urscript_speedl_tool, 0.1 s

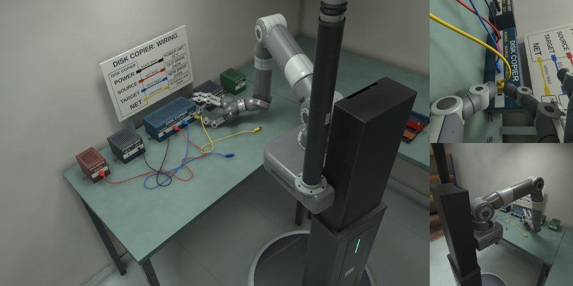R -152 1020 1331, -98 18 -3, -18 -95 26, 7, tips 0 -18 176, 30 94 176, 0 12 178, -30 94 176. Base. Camera 1082, -6 67 74, 100 9 0

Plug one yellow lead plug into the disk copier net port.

speedl(in_tool([-0.009, 0.000, 0.006, 0.00, 0.00, 0.00]), a=5)
rq_move(255)
set_thumb([0.000, 0.000, 0.000])
set_index([0.000, 0.000, 0.000])
set_middle([0.000, 0.000, 0.000])
set_ring([0.000, 0.000, 0.000])
set_base([0.000, 0.000, 0.00])
